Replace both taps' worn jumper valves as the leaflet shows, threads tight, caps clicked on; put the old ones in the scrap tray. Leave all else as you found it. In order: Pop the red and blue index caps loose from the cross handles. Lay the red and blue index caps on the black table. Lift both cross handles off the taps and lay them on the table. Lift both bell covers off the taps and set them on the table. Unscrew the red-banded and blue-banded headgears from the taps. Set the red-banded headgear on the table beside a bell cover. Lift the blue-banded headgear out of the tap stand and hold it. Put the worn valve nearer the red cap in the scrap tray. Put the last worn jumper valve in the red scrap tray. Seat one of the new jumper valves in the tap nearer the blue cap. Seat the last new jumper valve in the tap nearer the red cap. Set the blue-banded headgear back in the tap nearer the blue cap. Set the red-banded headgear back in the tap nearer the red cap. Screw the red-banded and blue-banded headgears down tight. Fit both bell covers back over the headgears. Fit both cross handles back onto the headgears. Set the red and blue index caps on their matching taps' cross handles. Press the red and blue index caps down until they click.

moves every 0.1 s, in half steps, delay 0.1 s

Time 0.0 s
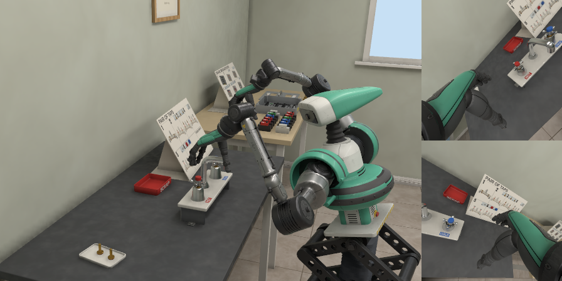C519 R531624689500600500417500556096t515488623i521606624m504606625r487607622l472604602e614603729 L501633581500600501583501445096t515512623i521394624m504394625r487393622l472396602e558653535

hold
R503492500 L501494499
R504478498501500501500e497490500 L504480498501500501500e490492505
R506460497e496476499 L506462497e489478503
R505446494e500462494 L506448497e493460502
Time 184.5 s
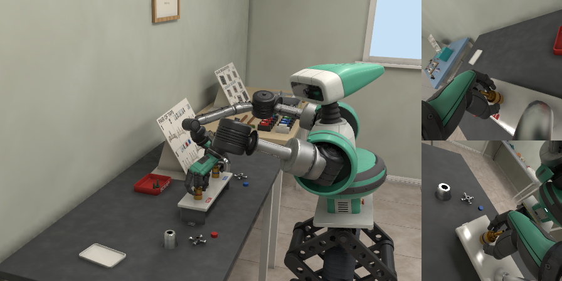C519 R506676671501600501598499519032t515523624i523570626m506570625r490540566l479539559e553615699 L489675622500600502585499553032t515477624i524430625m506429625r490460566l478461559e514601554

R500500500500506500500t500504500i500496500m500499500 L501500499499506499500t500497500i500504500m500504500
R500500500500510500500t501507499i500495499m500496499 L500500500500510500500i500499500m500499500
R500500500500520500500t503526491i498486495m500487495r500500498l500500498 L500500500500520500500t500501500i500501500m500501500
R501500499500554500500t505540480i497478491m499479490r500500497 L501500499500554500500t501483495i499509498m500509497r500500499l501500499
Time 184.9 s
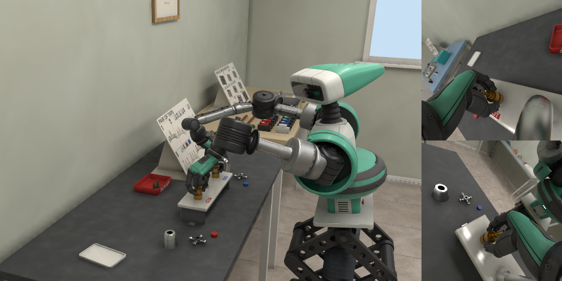C519 R506676671501600501599499515025t515527624i524566626m506568626r490540566l479539559e554615699 L489675622500600501587499549025t515473624i524433625m506432625r490460566l478461559e514600552

R501500499500588500500t504535485i497482493m499482492r500500497l501500497e520508535 L500500497500588500500t504465486i498519494m499518493r500500497l501500497e514502417
R501500499500604500500t503528489i497486495m499486494r500500497 L501500496501604499500t505458479i497521492m499521490
R503500497500606500500t502525490i497487495r500500497l501501497e543502562 L501500496501608499500t505455476i496522491m499522489r500500497l501500497e529516398
R503500497499604501500t502520493i498490497m500489496r500500497 L498500496501606501500t504458477i496521491m500521490r500500497l501499498
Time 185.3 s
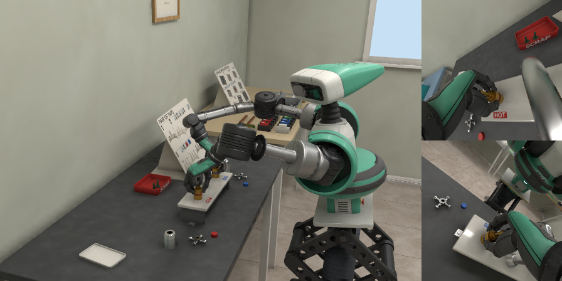C519 R506676672501600501591499458021t515529624i524564625m506566625r490540562l479539556e557617706 L489675622501600501600499493020t516470624i524436625m506434625r490460563l479461557e517601537

R500500497499602501500t501517495i499492498m500491497r500500497l500500498e564494570 L500500494501602501500t503462481i497519492m500519491l501499498e530520427
R500500497500594500500t501517495m500492497r500501497l500500498 L500502494501592499500t502467485i498517494m500516493r500500497l500500498
R499500499500582500500t501517495l500500498 L498502496501582499500t501472488i498515495m499515494l500500498
R499500499499576501500t501516495i499493498r500501498l500501498e558492543 L497500497503578500500t500476491i499513496m500513495r500499497l500500498
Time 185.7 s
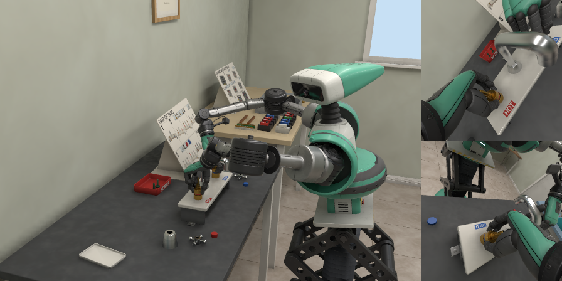C519 R507676671502600501537501407022t516528624i524564625m506566625r490540559l479540553e570616720 L490675621501600500568499427020t517469623i523435625m505434625r490460560l479460554e523605522

R499500499499576501500t501517495r500501498 L496500499501576499500t499479492m501512495l500499498e497536489
R499502499499574501500t501519494i498491497m500491497l500501499 L496500499501574499500t499480493i499511497m501511496e489556498
R499502499499576501500t501521493i498490497m500490496r500501499l500501499 L497502500501576499500t499481493m500510496r499499499l500499499e481568512
R499500499500582500500t501524492i498489497m500489496r499502499 L497502500501582499500t499477492i498512496m500512495l500499499
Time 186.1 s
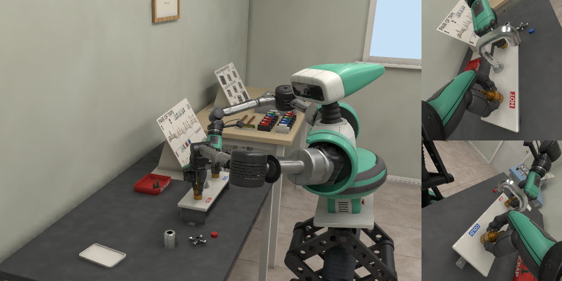C519 R507677671502600501481501402022t516528624i524564625m506566625r490542556l478541551e582614728 L489675621500600500518500402021t516470624i524435625m506434625r490459557l479460552e522613520

R497500500500586500500t502529489i498487496m500487495e541456508 L497500500500586497500r500499499
R496502499499580501500t503531487i497485495m500485494e527438495 L497500500500580497500t500474489i497513495m500514494r500499499
R496500499499570501500t503530488i497486495 L497500500501570499500t501473489i497514495
R497500500500564500500t502529488i498487495m499486494 L496500502501566499500t501471488m499515494r500499499
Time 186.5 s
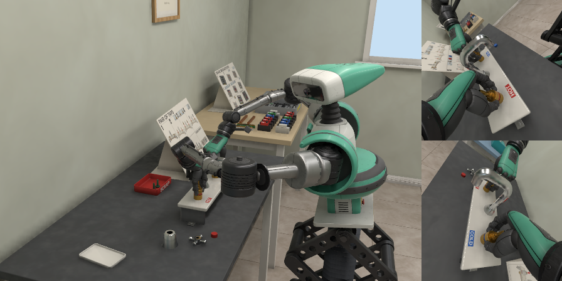C519 R507677671501600500428501430021t515528624i524563625m507566625r490543556l478542551e591604730 L489675621500600500459500409021t515470624i524436625m506434625r490458556l478459551e517621528

R499502499501564499500t502527490i498488496m499487495e498470487 L497500503499566499500t502469487i498516495m499516493
R499502499501568499500t502524491i498490496m499488495e493504499 L497500503499568499500
R497502500500572500500t503522493i498491497m500489496e485528505 L497500503499570499500t501470487
R496502502500580500500t504521493e470536500 L499500504499578499500t501472489i497515495m501515494e485494581
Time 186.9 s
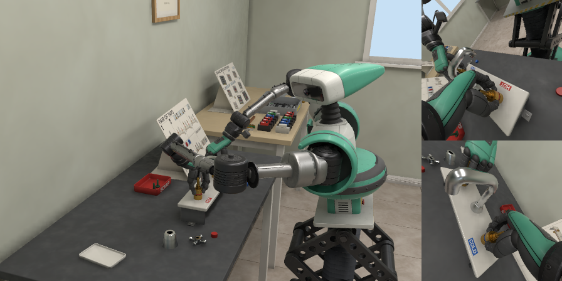C519 R507677670502600501404502472021t514529624i524563625m506566625r489543556l478542551e591598728 L489675621500600500420500440020t516470623i525435625m505434625r490457556l478459551e512623540

R496500502500594500500t504522493 L497500503500594500500t501473489i497514495m501514494
R497500500500604500500 L496500504500604500500t501474490i497513495e494490595
R497500500501608499500 L497500503499606499500t500475490m499514494e499482589
R499500501501610499500 L497500503499608501500t500476491e504470578
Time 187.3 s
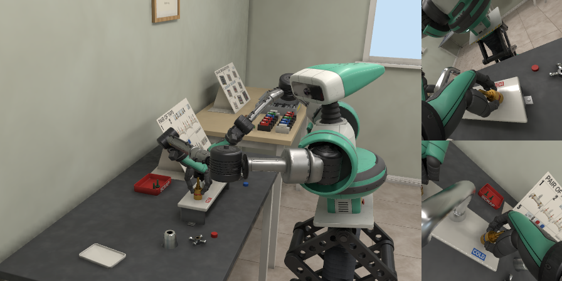C519 R506677670501600499407501538021t515529624i524563625m507566625r489543556l478542551e582601724 L488675621500600501400500502020t516470623i525435625m507433625r490457556l478459551e510622558

R499500501501610499500 L499500504499608501500t501474490e510458563
R500500500501588499500 L500500503497588500500t502472489i497515495m500516494
R501500499501546499500 L499500501497546500500t502471488i497516495m500517493
Rt503519493i498492497m499490496 Lt502470487
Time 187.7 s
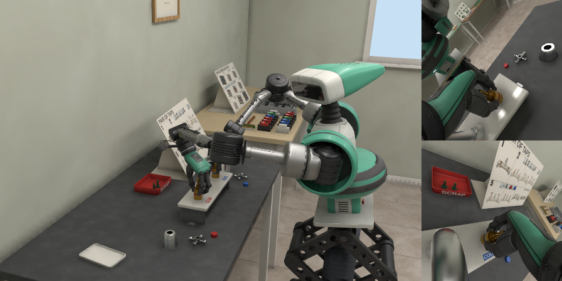C519 R505676671500600500458500591021t515529624i524563625m507566625r489543556l478542551e566600711 L488675621500600501428500570020t515470623i524435625m506433625r490457556l478459551e511616570

Rt502515496i499494498m499492497
Rt502517495i498492498m500491497 Lt503471488
R501498501t501509498i499495499m500495498 L500498500t501483494i499509497m500510496
R501498501500496500500t500501500i500499500m500499500 L500498500500496500500t500498500i500501500m500501500
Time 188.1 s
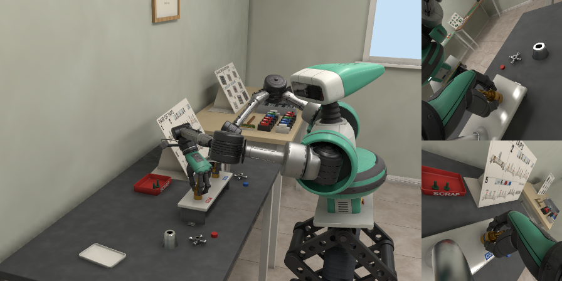C519 R506676671500600500464500593022t515529624i524564625m506567625r489543556l478542551e565601710 L488675621500600500432500574020t514470623i524435625m506433625r490457556l478459551e511616571

R504498501500490500500t500499500i500501500m500501500 L499498499500492500500t500501500i500499500m500499500
R503498500500484500500t500499500i500501500m500501500 L499498499500484500500t500501500i500498500m500499500e500494500
R501498501500466500500t499499500i500502500m500502500 L500498500500464500500t500501500i500498500m500499500
R501500501500434500500t499498500m500503500e545494542 L500498500499432501500t501502500i500498500m500498500
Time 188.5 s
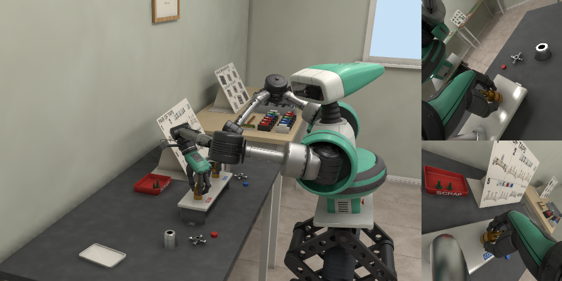C519 R506676671500600500459500591025t516527624i524566626m506568625r489543556l478542551e566600711 L488675621500600500429500571024t514472624i524434625m506431625r490457556l478459551e511615571

R500500500500408500500t499496500i500503500m500504500 L503500500500408500500t501504500i499496500m500497500
R500500500500400500500m500501500 L503500500500400500500t500503500e495506441
R501500501500398500500i500503500r500498504l500499503 L503498500500400500500t500502500r500500501
R503498500499398501500t500499500m500499500r500499503e574518550 L504498498501400501500t500502500i501500500m500501500r500501502l501502503e502500412
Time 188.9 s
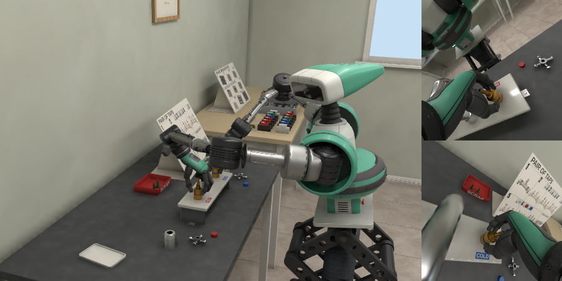C519 R506677671501600500419501558031t515524624i524569626m506572625r489543556l478542551e578601722 L488675621500600500403500524031t515475624i524430625m506428625r490457556l478459551e510617562

R503500500499402501500m500501500r500498507l501498506 L503500497503404500500i501500500r500502506l500502505
R500498500499412501500m500501500r500500504l501499504 L503500497501412499500t500502501m501501500r500501504l500501503e514492417
R499498501497420500500r500500504l500500503 L503500497501418499500l500501505
R497498503497424500500r500500502l500500502 L501498499501424501500i499500500r500500502
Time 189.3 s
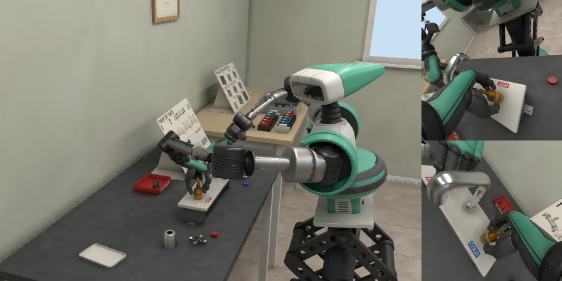C519 R506677671502600501402502481034t515522624i524571626m506572625r490541562l478539556e591605730 L489675621501600499415500447033t514477624i524429625m506428625r490459561l478460555e512616545

R497498503499426501500r500500502 L503500500501426501500t501500500l501500504e526486431
R499498501499426501500 L503500500501426501500r500500502
R500500500497422500500r500499501l501500501 L503500497501422501500r500500502l500500501
R500500500499416499500 L503498497500418500500r500500502e532470448
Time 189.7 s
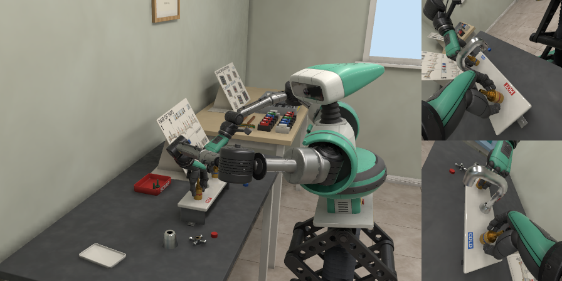C519 R506677671501600501423502436034t515522624i524571626m506572625r490541564l478539558e592610732 L489675621501600499452500412034t515478624i523429625m507428625r490459563l479461559e517613530

R500500500500416500500r500499501 L503498500500418500500
R500498500499422501500l500500501 L501498501501424501500r500500502e525454479
R500500500500426500500 L503500500501428501500r500501501
R499500501500430500500 L503498500500430500500r500501501
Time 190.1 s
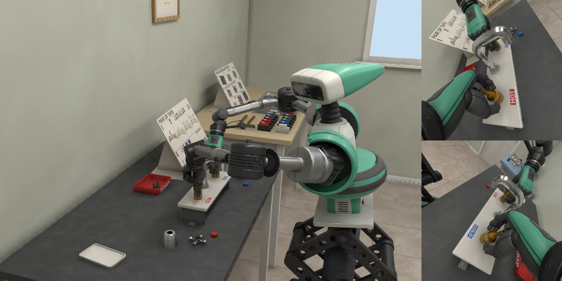C519 R506677671501600501473501404034t515522624i524571626m506572625r490540565l479539559e583617729 L489675621501600500510500400034t515478624i523429625m507428625r490459565l478461559e523606522

R499500499500434500500e446506464 L501500501499432499500e505476507
R500500500501434499500 L501500501499434499500e493512505
R499498499501424499500 L499500501500424500500e483534506
R499500499500412500500 L499500501500410503500e474526528
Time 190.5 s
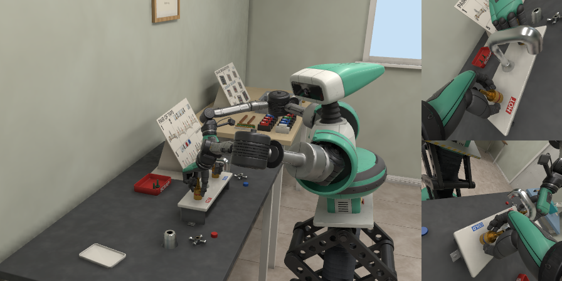C519 R506676671501600500531500405034t515522624i524571626m506572625r490540566l478539560e572619722 L490675621502600501562499422034t515478624i523429625m507428625r490460566l478461559e524601523

R499500499501404501500 L497498503500402503500
R500500500503402500500 L499496504500400500500e469482580
R501500501503430500500 L500498503500428500500
R499500501503470500500 L500498503499468501500
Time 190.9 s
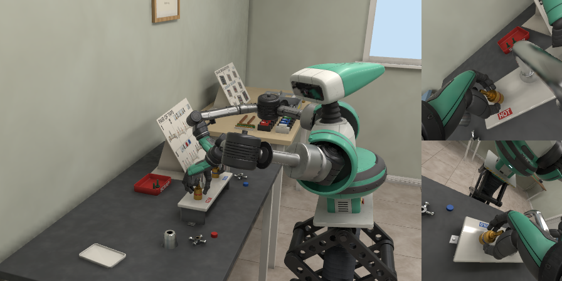C519 R506676671501600500585499447034t515522624i524571626m506572625r490540566l478539560e559620709 L489675621501600502598499480034t515478624i523429625m507428625r490460566l478461559e518603533

hold
hold
R501500501500502500500t500501500i499498500m500499500 L500500497499504499500t500499500m500501500
R500500503500506500500t500505500i499494500m500495500 L500500497499506499500t500495500i500504500m500505500
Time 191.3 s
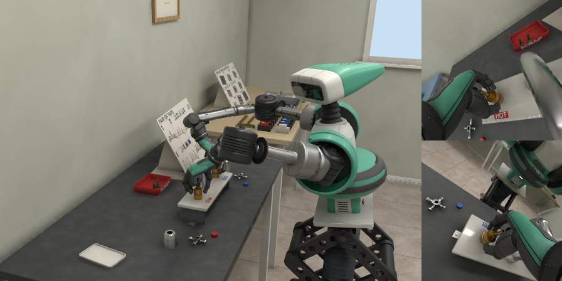C519 R506676671501600501591499458034t515522624i524571626m506572625r490540566l478539560e557620706 L489675622500600502600500494034t515478624i523429625m507428625r490460566l478461559e517602537

R500500503500506500500i500494500 L501500499500506500500m500505500
R501500501500506500500t500504500i500495500m500495500 L501500499500506500500t500495500i500504500m500505500
R501500501500510500500t500504500i500499500m500499500 L501500499500510500500t500501500i500504500m500504500
R500500500500520500500t502517495i499490497m500492497r500500499l501500499 L500500500500520500500t500492498i500503499m500504498
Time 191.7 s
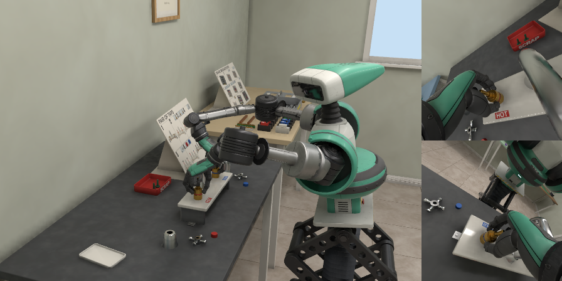C519 R506676671501600501590499455026t515526624i524567626m506568626r490540566l478539560e558620707 L489675621501600502599500490027t515474624i523432625m507432626r490460566l478461559e517602536

R500500500501552501500t504534486i497481493m499483492r500500497l501500497e522494532 L501500499500552500500t502473490i499512496m499513494r500500498l501499498
R501500499501582501500t506540480i497477491m499479490 L503500497500582500500t505457479i498520492m499520490r500500497e526516437
R503498500500592500500t505537482i497479491m499481491r500500497l501500497 L501498499500592500500t506454475i497523491m499522489l501500497
R501498499497588500500t505536483i496479492m500481492r500500497l501500498 L500498497500588500500i496524491m499523489r500500497l500500498
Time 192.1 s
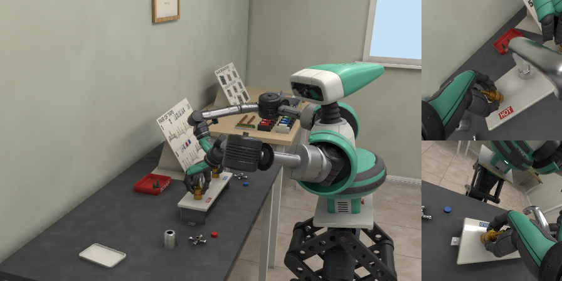C519 R506677671501600502573500432021t515530624i524565625m505566625r490540564l479539558e563619714 L489675621501600501593499462021t516471624i524434625m506435625r490460565l479461558e521604527

R501498499499584501500t505532486i495482493m500483493l500500498e564496554 L501498499503582500500t505457476i496523491r500500497l500500498
R501498499499578501500t504528489i496484495m500486495r500500497l500500498 L501498499503578500500t504460480i496521492m497521490r500500497l500500498
R501498499499576501500t503521492i498487496m500489496l500500498e561488540 L503498500501576499500t504466485i496517494m496518492r500500497l501499498
R500498500499578501500t502517495i499489497m501492497r500501497l500501498 L501498501500578497500t504474490i496513496m496515494l500499498e487552502
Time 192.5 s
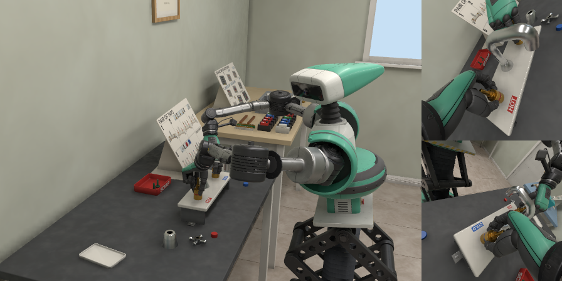C519 R506677671502600501510501401020t515529624i524565625m505565625r490540560l479539555e576619725 L489675621500600501545500411020t515470624i526435625m510434625r491460561l479460555e524608520

R501500499500582500500t502514496i499491497m501493497l500501498 L500498500500582497500t503481494i497509498m498511496r500499497l500499498e479572514
R500500497500584500500t502513497i498491498m500494498r500501498l500501498 L501498499501584499500t502483495i498508498m499509497l500500498
R500500497499582501500t502515496m500493498r500501499e544460514 L500500500501584499500t501485496l500499498
R501498499499580501500t502519494i498490497m500492497l500501499 L500500500500582500500t501483495i498510497m500510496r499499499
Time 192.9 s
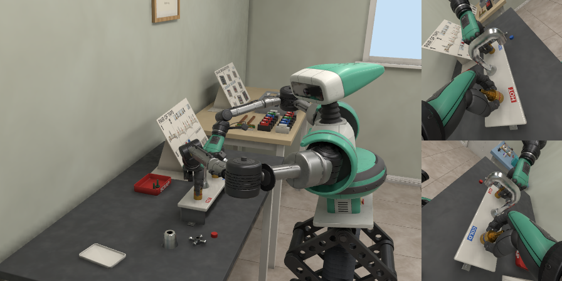C519 R506677671502600501452502413022t515528624i524564625m506565625r490541557l478541552e588615731 L489675621501600500487500401021t516470624i524433625m506434625r491459558l479459552e520620523

R501498499500578500500t502521494r500501499 L500498500500578500500t501478492i498512496m500512495
R500500497500574500500t503520494r500501499e508472497 L500498500500574500500t501476491i498513496m500513495r499499499
R500500497500574500500i498490497m499491497r500501499e496502499 L500498500500576500500t502473489i498514495m500514494r500498499
R500498497500582500500 L500498500500582500500t502471488i498515495m499515493
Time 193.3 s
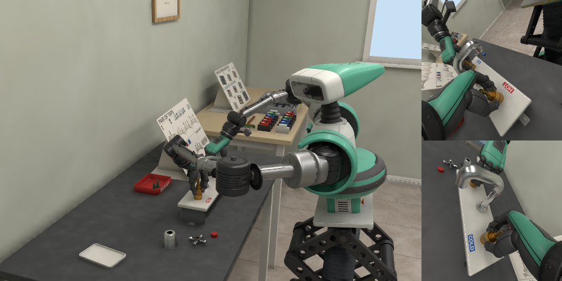C519 R506677671502600500415502448021t514528624i524564625m507565625r490542556l478541551e593606731 L489675621501600500440501420021t516471624i523434625m506435625r490459557l478458551e514623535

R499498499500592500500t505521493r499501500 L499498501500590500500e482492587
R499498499501598499500i498489496 L500498500500596500500i498516495
R499498499501600499500i498489497 L500498500499598501500t500472489m501514494e494488589
R499498499503602500500i498490497m500490496 L499498499499600501500e500482579
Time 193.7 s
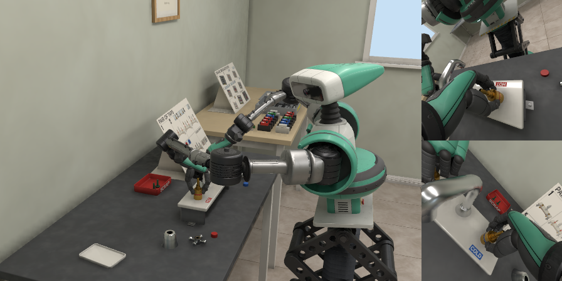C519 R506677671501600499401501517021t512528624i524563625m506566625r490543556l478542551e586606728 L488675621501600500402501481020t519470624i523434625m505436625r490457556l478458551e510623553

R499498499503604500500t509520494 L497498497499602501500t496473490e506468571
R500498500501604499500t511519495i497492497 L497498494499602501500t493474490m500512495e508458559
R502498504501598499500t511517495i497494498 L495498493499596501500t490476490m501511495
R501498501501562499500t511516496m499490497 L494496492499562501500t485479491i499515495m501508496e505478518
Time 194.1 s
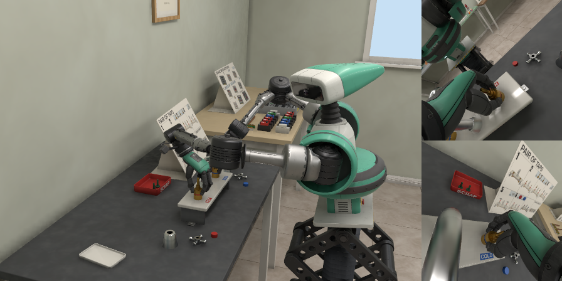C519 R506677671500600499440501580021t510529624i525562625m507567625r489543556l478542551e570603716 L489676622501600501415500553018t527468623i523432626m505438624r490457556l478458551e511618569

Rt512516496m499492497 L493496490497524503500t480482493i499514496m502505497
R500498497501504499500t513516495 L491496489t481483493i499516495
R498498496t512516496m500495498 Lt487481493i498519495
Rt509512497i499493498m500497499 Lt499487496i499515496m501503498
